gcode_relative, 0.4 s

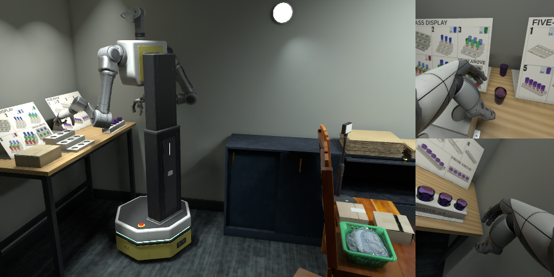R 446 -292 110, 21 0 -98, 98 -1 21, 53, tips 13 16 134, 26 85 135, 7 85 135, -11 44 71. L 513 305 119, 45 -31 -84, -60 -80 -3, 79, tips 11 -3 134, 26 -99 136, 7 -98 136, -11 -43 72. Base. Camera -1585 1520 665, 56 -78 -28, -81 -59 1

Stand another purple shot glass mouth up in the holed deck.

T2 G91 G1 X0.3 Y7.2 Z-2.1 A0.3 B0.2 C1.5 S78.9
